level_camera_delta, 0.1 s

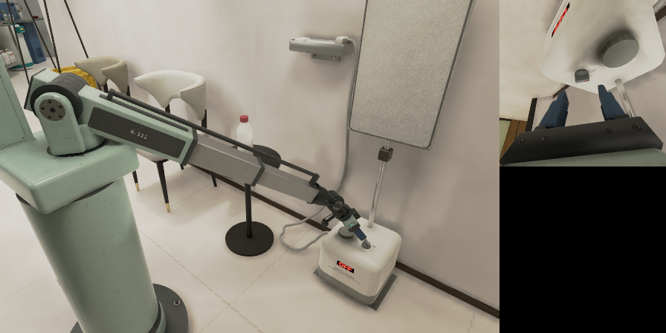R 432 881 980, 60 80 8, -14 0 99, 56. Camera 1231, -1 49 87, 100 3 0

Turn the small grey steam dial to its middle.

R515522501
